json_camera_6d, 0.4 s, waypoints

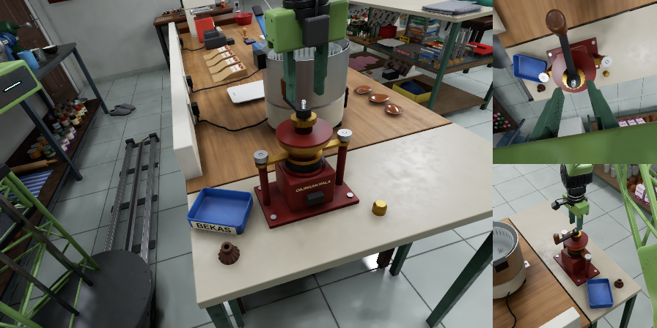R 103 -120 457, 14 77 62, 96 -26 11, 40. Base. Camera 461, -13 -77 -62
{"arm": {"position": [0.103, -0.120, 0.457], "rotation": [-0.244, -0.578, 0.779, 0.960, -0.257, 0.109], "gripper": 0.040}, "base": [0.000, 0.000, 0.000]}

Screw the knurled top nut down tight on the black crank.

{"arm": {"position": [0.155, -0.140, 0.411], "rotation": [-0.567, -0.454, 0.687, 0.813, -0.444, 0.377], "gripper": 0.036}, "base": [0.000, 0.000, 0.000]}
